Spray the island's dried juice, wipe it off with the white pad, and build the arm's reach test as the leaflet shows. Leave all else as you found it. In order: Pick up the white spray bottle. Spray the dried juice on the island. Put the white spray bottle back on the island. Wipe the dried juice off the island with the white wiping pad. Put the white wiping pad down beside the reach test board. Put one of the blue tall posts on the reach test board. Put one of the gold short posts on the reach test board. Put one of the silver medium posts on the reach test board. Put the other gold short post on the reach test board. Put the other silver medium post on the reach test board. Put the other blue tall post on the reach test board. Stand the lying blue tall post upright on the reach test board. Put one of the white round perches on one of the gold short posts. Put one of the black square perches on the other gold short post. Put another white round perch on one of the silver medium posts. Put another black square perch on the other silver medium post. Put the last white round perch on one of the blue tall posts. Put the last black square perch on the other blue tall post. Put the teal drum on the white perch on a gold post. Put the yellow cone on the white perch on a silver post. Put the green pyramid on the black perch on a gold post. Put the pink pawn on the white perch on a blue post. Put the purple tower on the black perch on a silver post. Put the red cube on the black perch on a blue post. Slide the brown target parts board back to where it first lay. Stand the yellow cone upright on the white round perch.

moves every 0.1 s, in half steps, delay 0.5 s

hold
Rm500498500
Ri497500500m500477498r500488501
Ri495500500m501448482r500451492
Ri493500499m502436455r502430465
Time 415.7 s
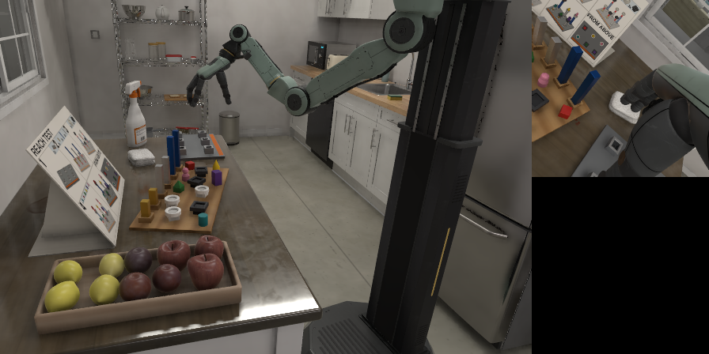C523 R454579613500600500409500459115t519487648i527625649m505626650r484626645e537569586

Rm502455450r503442438
Rm502482466r503474446
hold
Rm500499493r500500492
Rm500499494
R499504496500504500500
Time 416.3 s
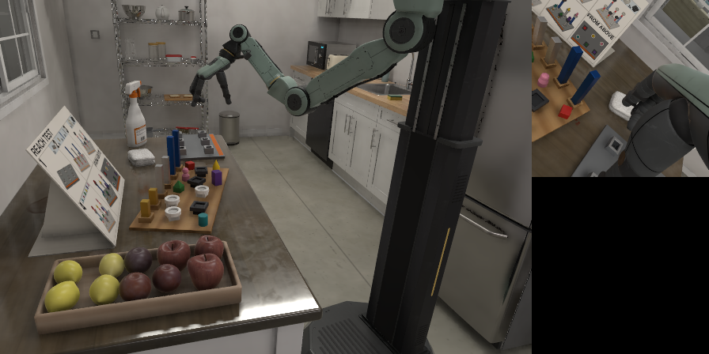C523 R454579613500600500409500459091t519487648i522623649m506571629r483574634e537569586

R497508490500510500500
R493518481500518500500
R488530473500526502500
R483544468500532502500
R479556465500534500500
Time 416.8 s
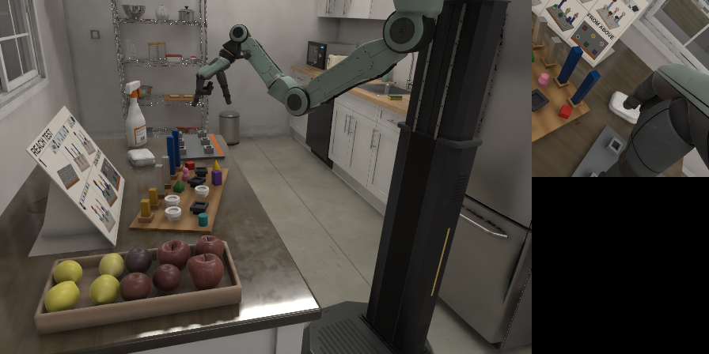C523 R454579613500600500409500459080t520487647i520621650m508553591r486548580e537569586

R475568463500530500500
R473578464500526502500
R471584466502520502500
R469588470502514502500
R472588476500510502500
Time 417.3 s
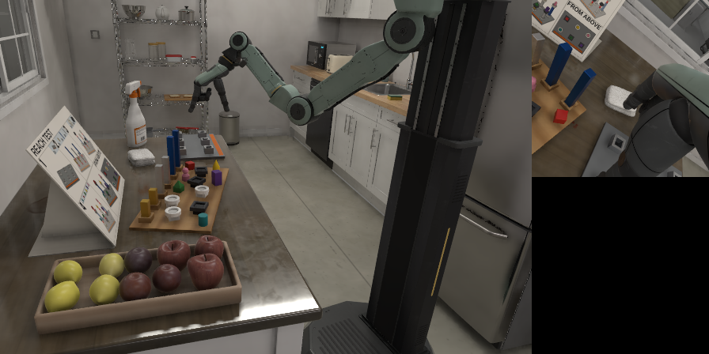C523 R452586607499600500402499478080t520487647i520621650m508552590r486548580e539577579

R475588481
R482576488
R491556495
R498534498
R502514500
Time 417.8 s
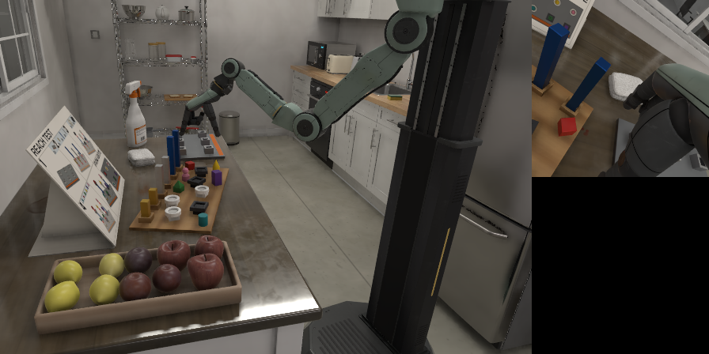C523 R444608598499600500400499501080t520487647i520621650m508552590r486548580e543587566

hold
hold
R500502500
R498510500
R498520498
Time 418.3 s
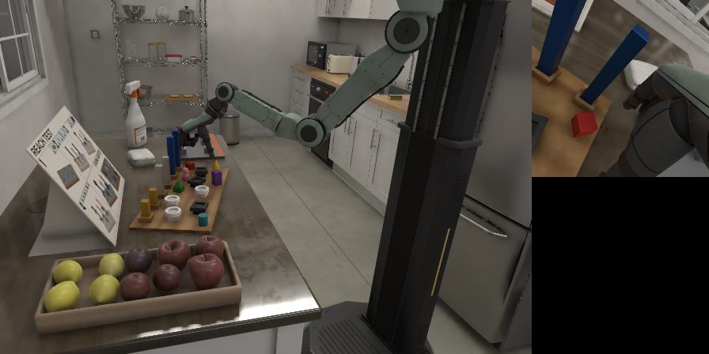C523 R439626595499600500400499503080t520487647i520621650m508552590r487548580e546590563

R498528498
R500530500
R500528500
R500522500
R502512500
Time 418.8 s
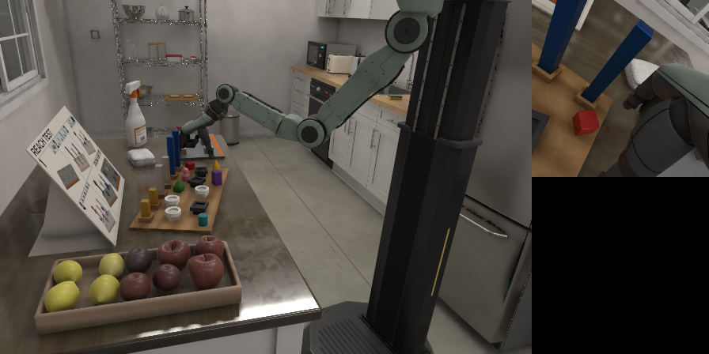C523 R439627595498600500400498503080t520487647i520621650m508552590r487548580e546590563

R502504500
hold
hold
R492500489500498500500
R484500476500494500500
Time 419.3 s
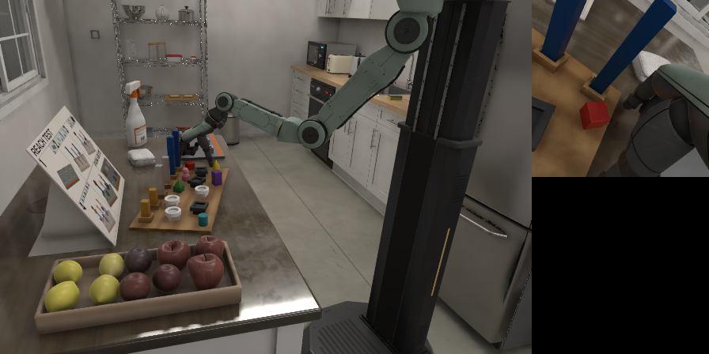C523 R439634595499600500400499503080t520487647i520621650m508552590r487548580e547591562

R479500467500490500500
R478500457500488500500
R474500447500486500500i503507498
R474500443500486500500i504508498
R476500443500484500500i505509497
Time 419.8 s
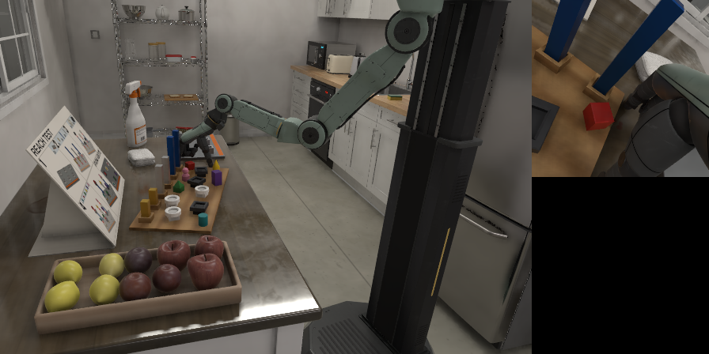C523 R438635593499600500400499501080t520487647i520621650m508552590r487548580e547591562

R478500445498484500500i505508498
R478498447498484500500i505506498
R481498450500486500500
R486498458500488502500
R491498467498490502500
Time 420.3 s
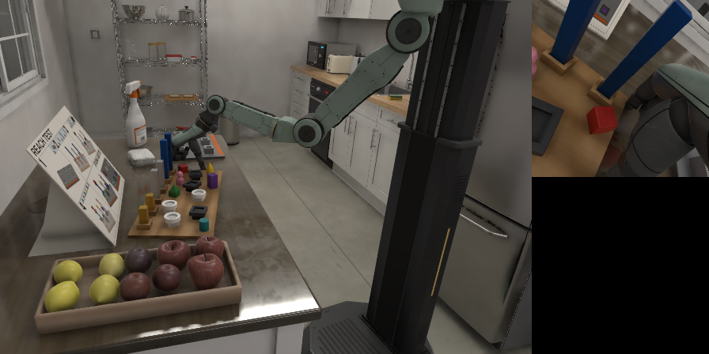C523 R432635582499600501400499491081t519487647i517623649m508552590r486548580e542588559

R495500479i504506498
hold
R501498494
hold
R499496496i504507498
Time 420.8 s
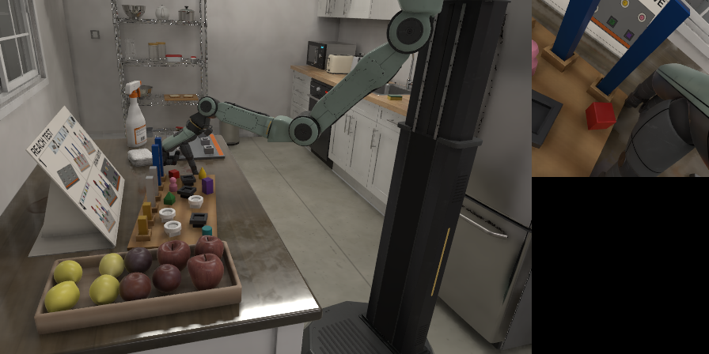C523 R427635571499600501402499481082t519487647i519624649m508552590r486548580e538586556

R498474502
R495448509
R493422521i499500500
R494404529i497496501
R497392521500498500500i497495502
R503392504500496500500
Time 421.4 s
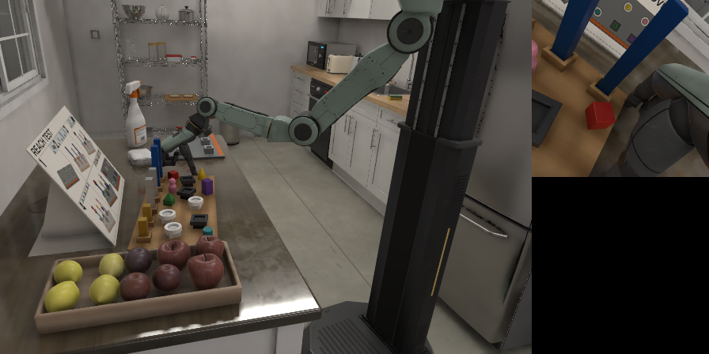C523 R426635570498600500402498480082t519487647i520625649m508552590r487548580e538586556

R515398476498492500500
R525406452498488502500
R531416435499486504500
R538426426499486504500
R543438419498486502500
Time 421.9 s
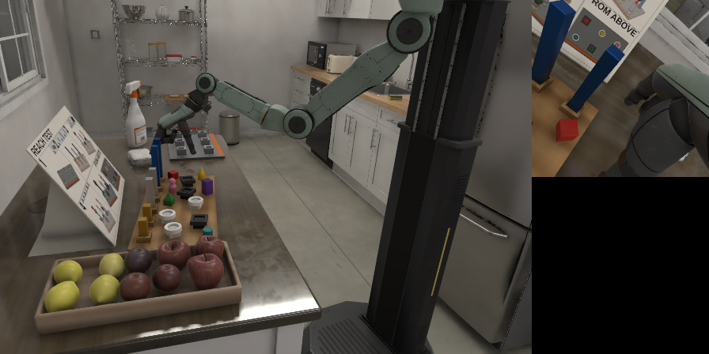C523 R425613575497600500402497478083t519487647i521627648m508552590r486548580e533581559

R544446415498484502500
R548454408497482505500
R550458408497482505500
R551464406496484503500
R553470406497484505500
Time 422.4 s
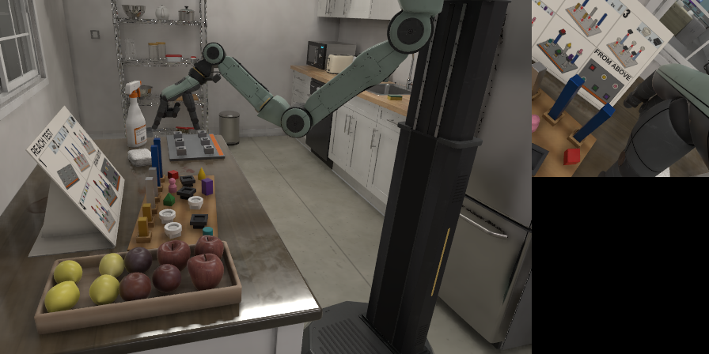C523 R432588561493600499405493468081t519487647i520623649m508552590r487548580e532580556

R555474405499482504500
R557478403499480504500
R557484403497480505500
R557488403497480505500
R557490405497482505500
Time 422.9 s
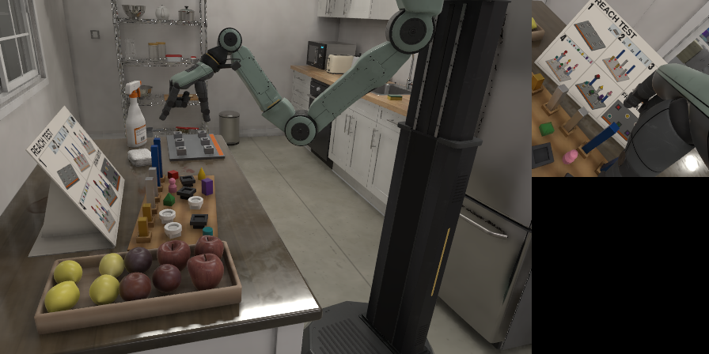C523 R445575537488599496412488454081t519487647i520623649m508552590r486548580e534584547

R559496405497482505500
R561502404497480505500
R561504406497480507500
R562508408497480507500
R562514410497480507500
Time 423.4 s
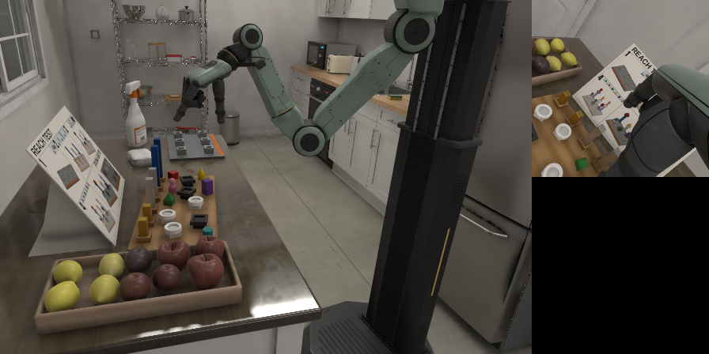C523 R460569510483598493422482440081t519487647i520623649m508552590r486548580e538589536

R562522412497480507500
R561530415497482505500
R554542424499484504500
R546550439499486504500
R527552466496490503500
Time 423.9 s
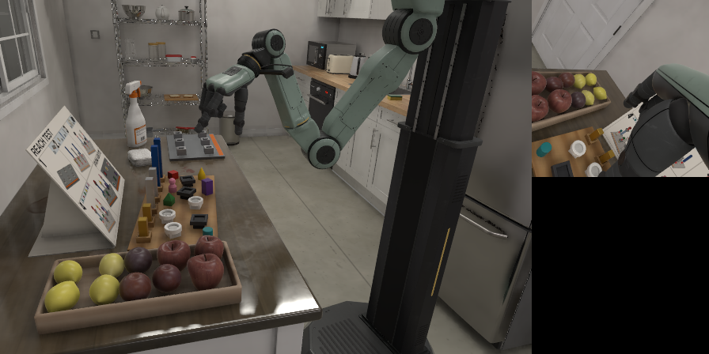C523 R476569484478597488436476427081t519487647i520623649m508552590r486548580e547594525

R510546488
R502528500
R500510502500500500500
hold
hold
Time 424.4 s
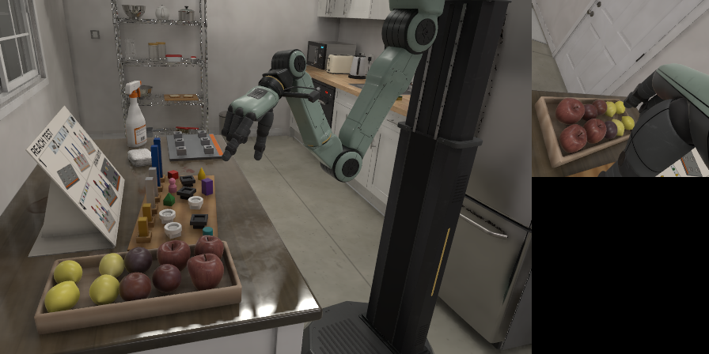C523 R492579461475595483449472418081t519487647i520623649m508552590r487548580e563601519

hold
B500500498
R498498500 B500500494
B500500488
R500500500 B500500484
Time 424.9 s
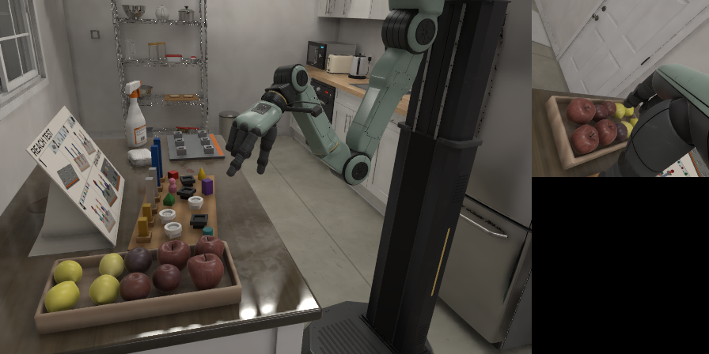C523 R493585460475595482451471418081t519487647i520623649m508552590r486548580e569604521

B500500480
B500500476
B500500471
R498500502 B500500467
B500500464
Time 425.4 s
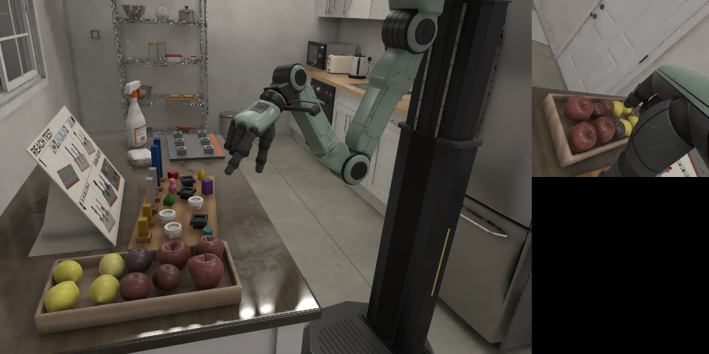C523 R491585462475595482450471418081t519487647i520623649m508552590r487548580e568604522

B500500460
B500500456
B500500453
B500500450
B500500447
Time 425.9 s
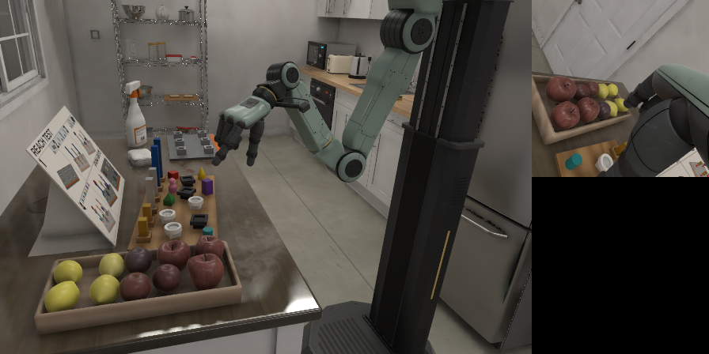C523 R484585476473595485442471424081t519487647i520623649m508552590r487548580e566604527

B500500444
B500500441
B500500439
B500500437
B500500435
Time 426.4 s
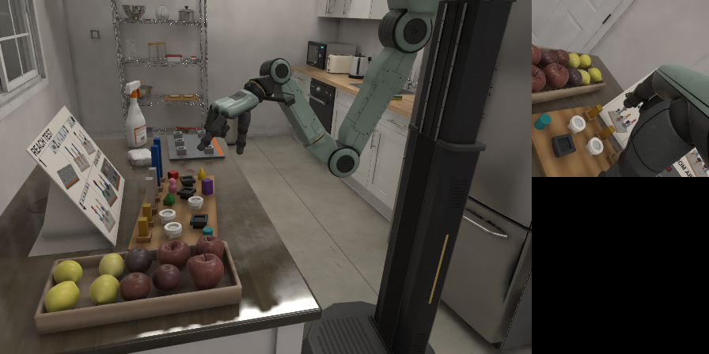C523 R474585500471595490429471435081t519487647i520623649m508552590r487548580e564604537

R501500502 B500500433
B500500433
B500500432
B500500431
B500500430
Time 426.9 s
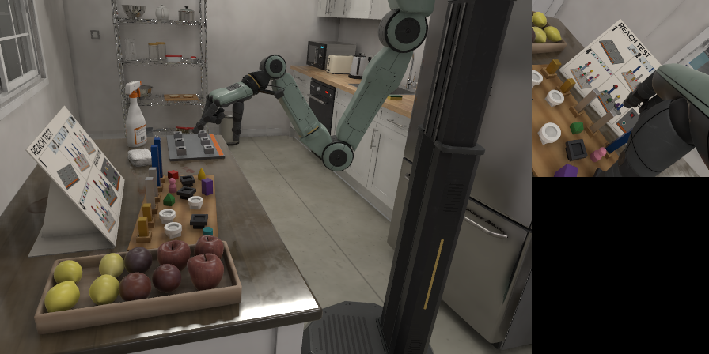C523 R468585535469595497416471453081t519487647i520623649m508552590r487548580e564604550

B500500430
B500500431
B500500432
B500500432
B500500433
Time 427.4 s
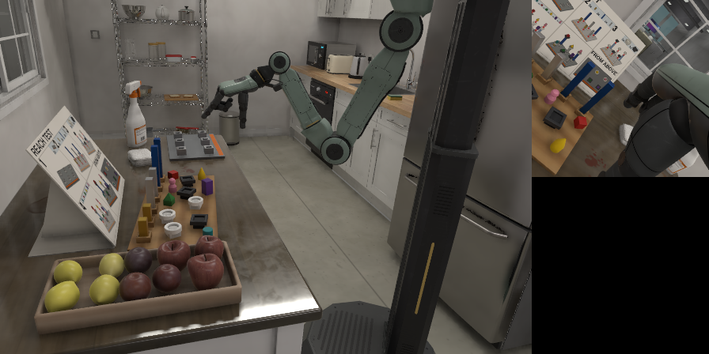C523 R471585575470595505407471477081t519487647i520623649m508552590r486548580e567604564

B500500435
B500500436
B500500439
B500500441
B500500443
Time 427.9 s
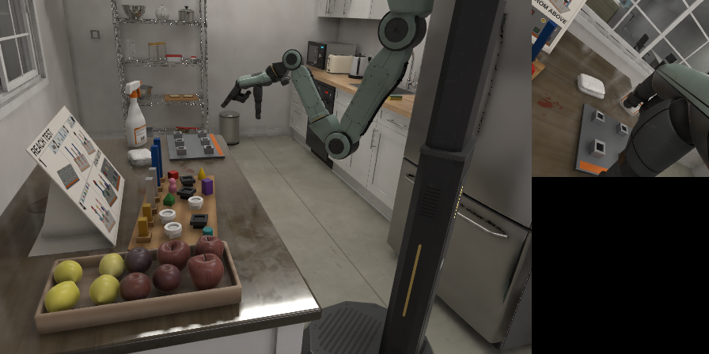C523 R484585614472595513404471503081t519487647i520623649m508552590r486548580e575604578

B500500446
B500500448
B500500452
R498500500 B500500455
B500500459
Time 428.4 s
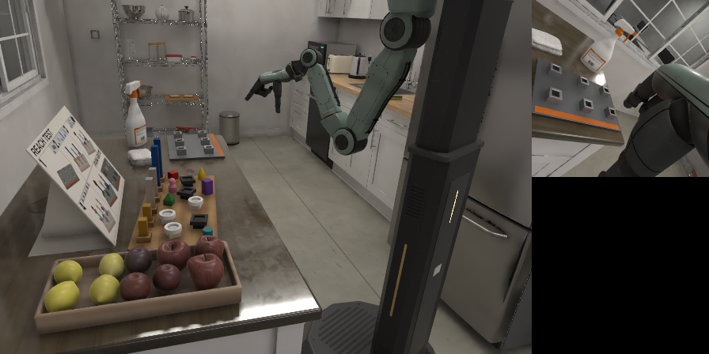C523 R506585645476595519408471526081t519487647i520623649m508552590r487548580e584604588

B500500462
B500500466
B500500470
B500500475
R500500498 B500500479
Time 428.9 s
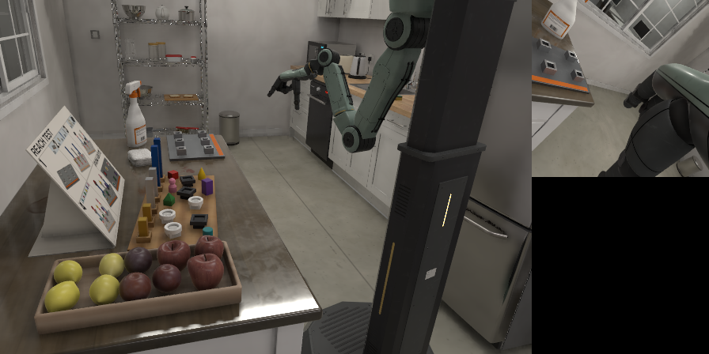C523 R527585665480595523415471543081t519487647i520623649m508552590r487548580e593604594

B500500483
R498500498 B500500488
B500500492
hold
B501500499
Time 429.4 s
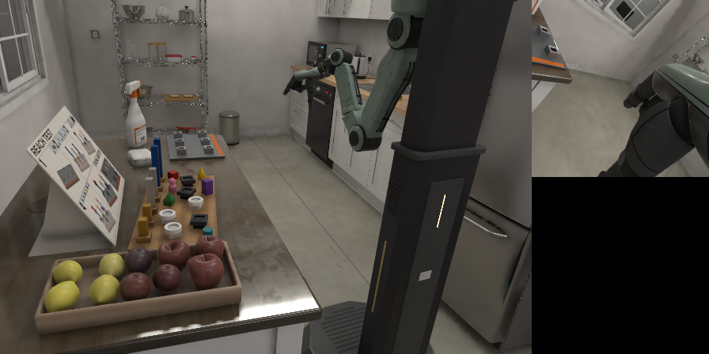C523 R543585676483595526421471554081t519487647i520623649m508552590r486548580e600604597

B504500500
B508500501
B511500501
B515500501
B518500501
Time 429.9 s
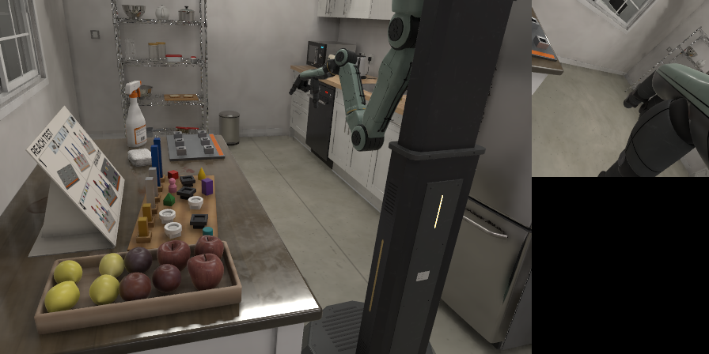C523 R549585679484595527423471557081t519487647i520623649m508552590r486548580e602604597

B521500501
B524500500
B528500500
B531500501
B534500501
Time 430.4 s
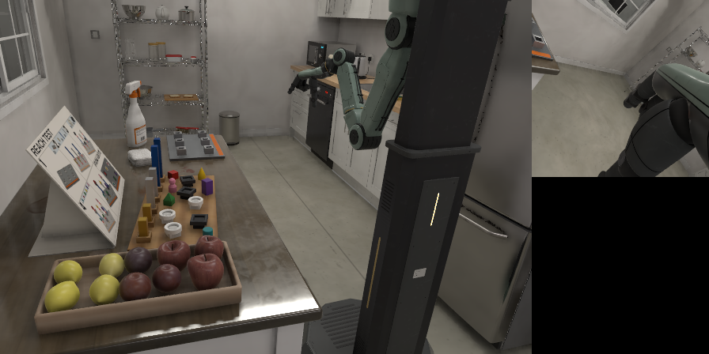C523 R547585683484595527423471557081t519487647i520623649m508552590r487548580e600604602

B537500501
B540500501
B542500501
B545500501
B547500501
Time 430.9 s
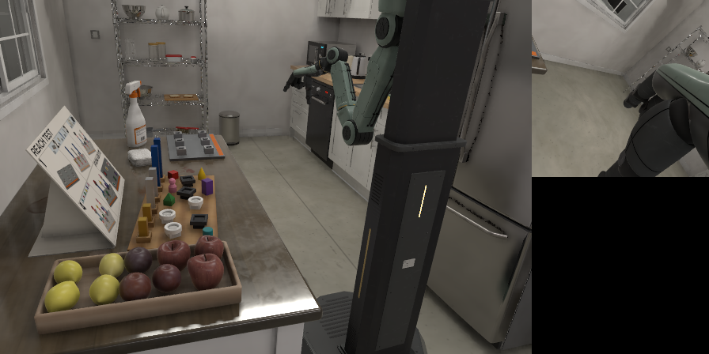C523 R542585697484595527423471557081t519487647i520623649m508552590r486548580e596604615

B550500501
B552500501
B554500501
B556500501
B558500501
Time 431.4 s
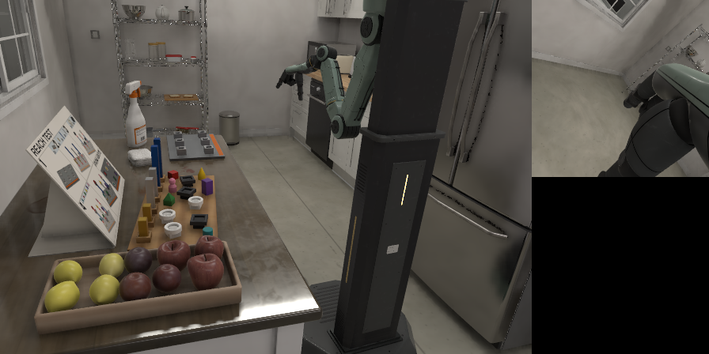C523 R534585718484595527423471557081t519487647i520623649m508552590r487548580e588604637

B560500501
B561500501
B562500501
B563500502
B565500502
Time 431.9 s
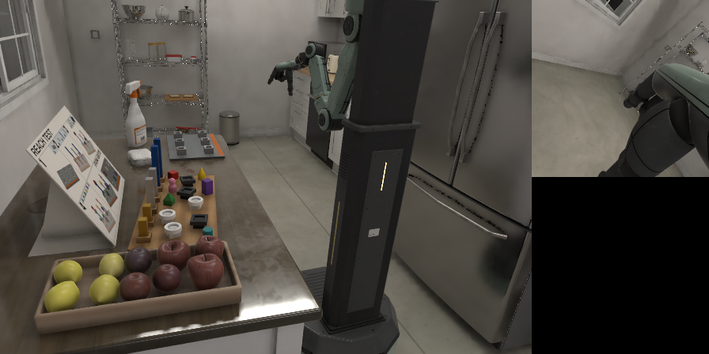C523 R524585746484595526422471556081t519487647i520623649m508552590r487548580e578604665

B565500501
B566500501
B566500502
B566500502
B566500501
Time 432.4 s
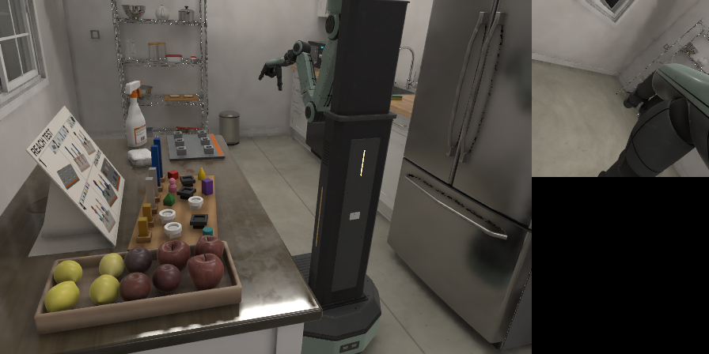C523 R513585778484595526422471556081t519487647i520623649m508552590r486548580e567604697

B567500501
B567500501
B565500502
B564500502
B564500501
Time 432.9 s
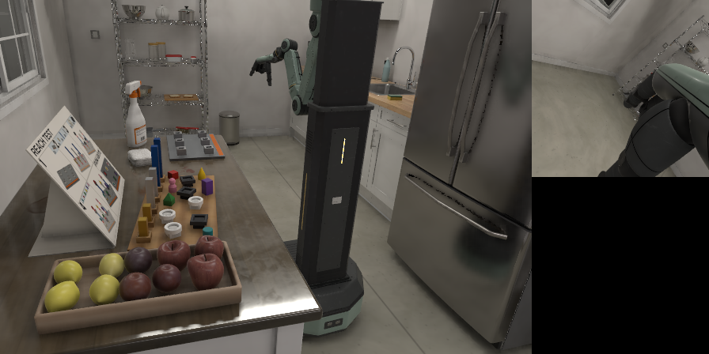C523 R500585813484595526422471556081t519487647i520623649m508552590r487548580e555604732

B564500501
B562500501
B560500501
B559500501
B558500502
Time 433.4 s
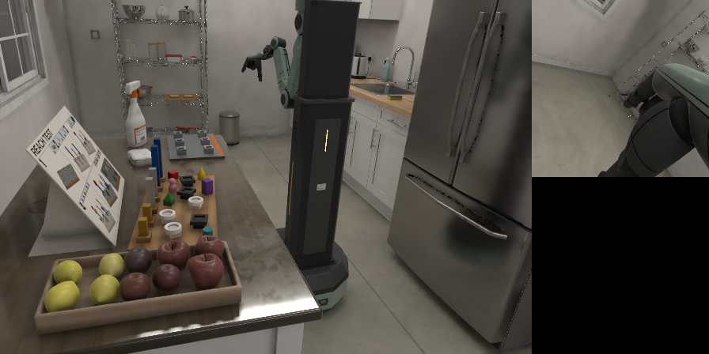C523 R487585848484595526422471555081t519487647i520623649m508552590r486548580e542604767

B556500502
B554500501
B551500501
B549500501
B547500501
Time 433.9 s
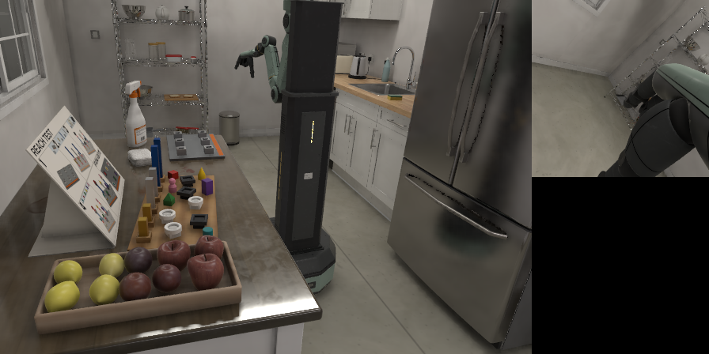C523 R474585880484595526421471555081t519487647i520623649m508552590r487548580e530604800

B545500501
B542500501
B539500501
B536500501
B533500500
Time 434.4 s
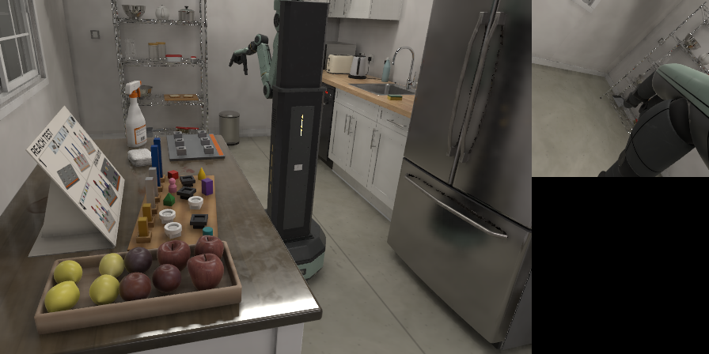C523 R463585908484595526421471555081t519487647i520623649m508552590r487548580e519604828

B530500500
B527500501
B524500501
B521500500
B517500500
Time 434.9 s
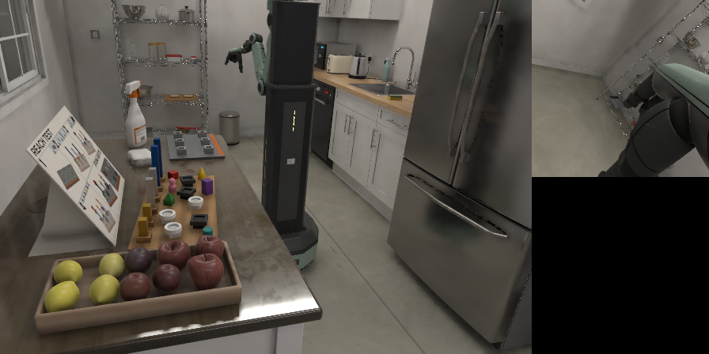C523 R455585929483595526421471554081t519487647i520623649m508552590r487548580e511604849

B514500500
B511500500
B507500500
B503500500
B501500501
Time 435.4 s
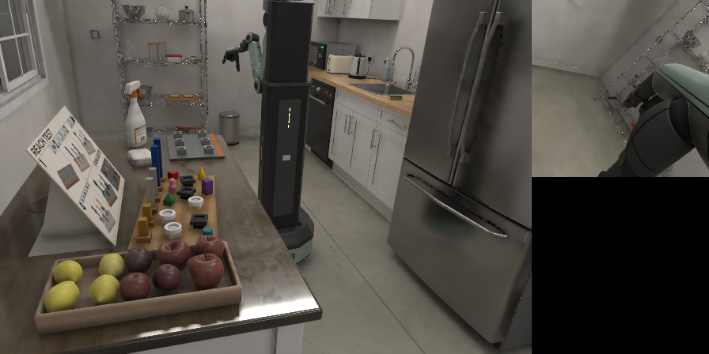C523 R450585943483595526421471554081t519487647i520623649m508552590r487548580e506604863

B500500506
B500500514
B500500522
R498500500 B500500528
R498500498 B500500535
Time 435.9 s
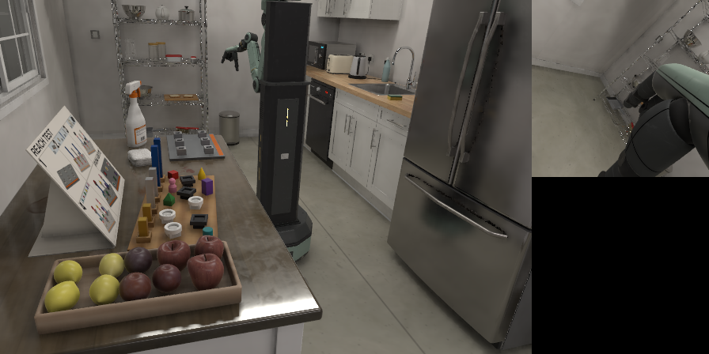C523 R448585947483595526421472554081t519487647i520623649m508552590r487548580e504604868

B500500541
B500500547
B500500551
R498500500 B500500556
B500500559
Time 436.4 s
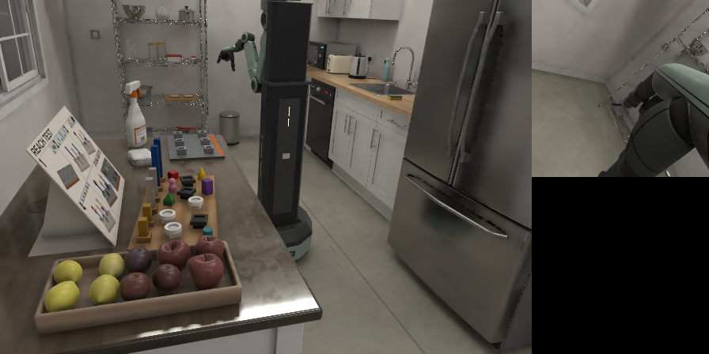C523 R440585942482595525418471549081t519487647i520623649m508552590r487548580e501604866

B500500563
R500498498 B500500565
B500500566
B500500566
R500500500 B500500566
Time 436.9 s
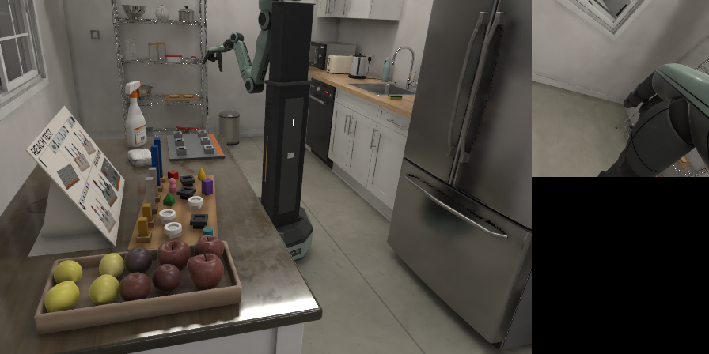C523 R417585924477595521410471533081t519487647i520623649m508552590r487548580e492604861

B500500564
B500500563
B500500560
B500500556
B500500552
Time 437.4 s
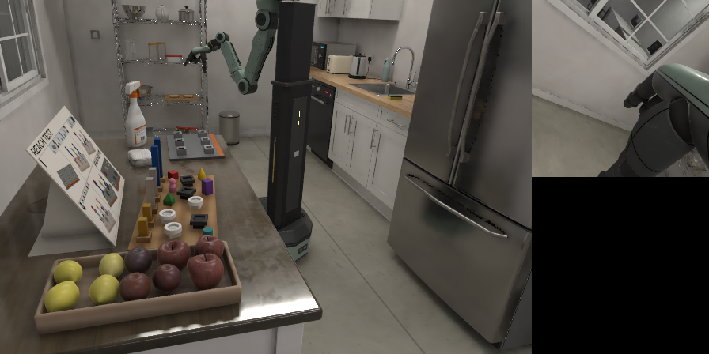C523 R393585894473595515405471509081t519487647i520623649m508552590r487548580e481604852

B500500547
R502500501 B500500542
B500500536
R500500503 B500500529
B500500522
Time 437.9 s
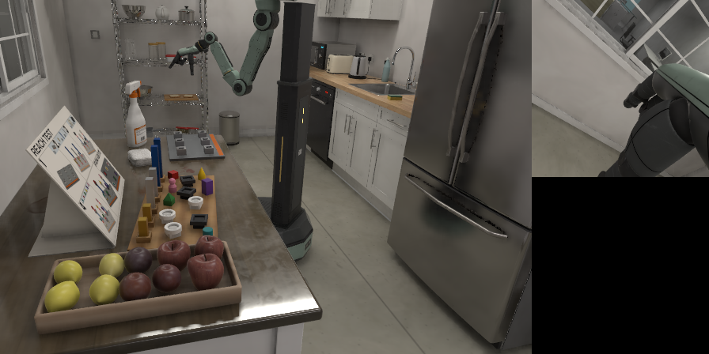C523 R379585860470595508405471486081t519487647i520623649m508552590r487548580e474604840

B500500515
R500500503 B500500508
B501500503
B504500502
B507500504
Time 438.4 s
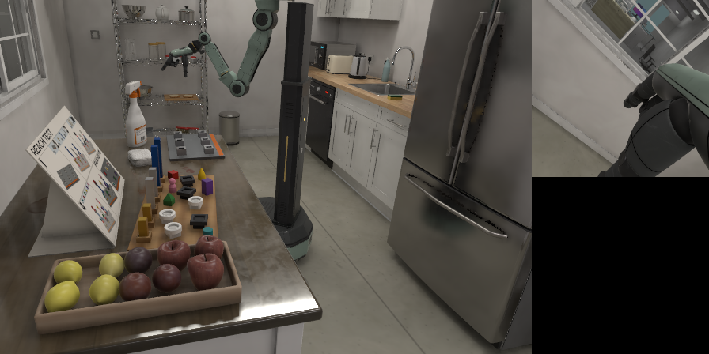C523 R374585838469595503408471472081t519487647i520623649m508552590r487548580e471604832

B511500507
B515500510
B519500513
B522500516
B526500518
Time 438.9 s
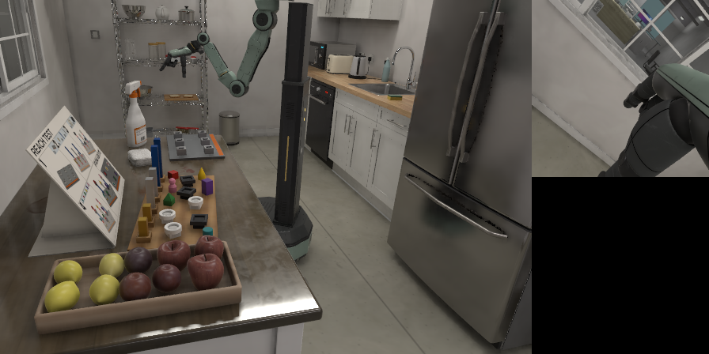C523 R372585833469595502409471469081t519487647i520623649m508552590r487548580e470604831

B529501521
R499500499 B532501523
B536501523
R499500499 B539501525
B542501528
